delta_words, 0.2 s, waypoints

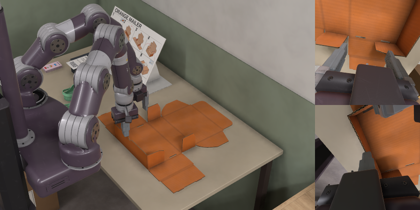R -125 1261 1510, 0 100 0, 92 0 40, 0. L -93 1257 1643, 0 100 0, -81 0 -58, 94. Base. Camera 1349, 0 60 80, 100 0 0

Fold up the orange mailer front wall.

R right 1 down 11 away 1 tipaway 0 L right 38 up 8 away 27 tipaway 0 open 1 B500500500
